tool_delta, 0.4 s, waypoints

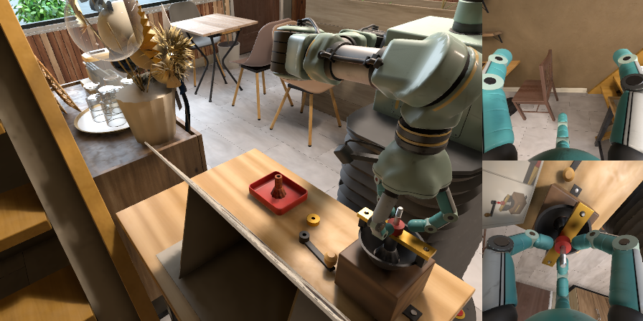R 213 380 351, 0 100 0, 80 0 59, 29, tips 0 -23 132, 19 11 132, -20 11 132. L 437 159 76, -74 7 -67, -63 -43 64, 142, tips 0 82 147, 71 -41 147, -71 -41 147. Base. Camera 540, -4 57 82, 100 7 0

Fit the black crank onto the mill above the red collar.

R524497443500500494501t500500501i501501500m500500500 L500500500 B500500500
